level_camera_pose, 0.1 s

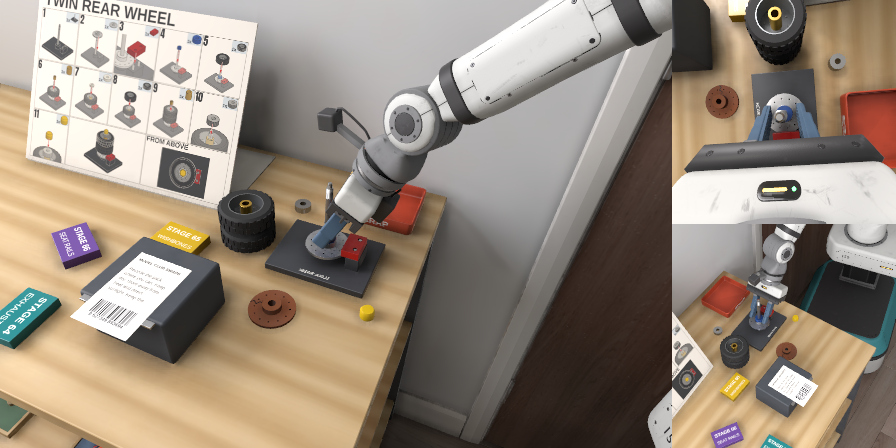R 8 432 515, -44 88 17, 36 0 93, 35. Camera 492, 3 63 77, 100 -4 0
R502608379456588517536500593035

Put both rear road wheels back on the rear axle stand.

R502607379457589517535500594035
